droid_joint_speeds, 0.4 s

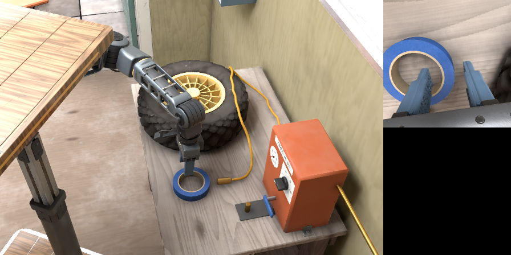R joints 7 74 101 113 -74 -87 -66, 523 -396 49, -4 4 -100, 82 57 0, 46. Torso joints 147. Camera -337 -725 1165, 66 24 -72, 34 -94 0

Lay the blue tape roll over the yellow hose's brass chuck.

[0.02, -0.06, 0.12, -0.11, 0.10, 0.11, 0.04, 0.51, 0.000]
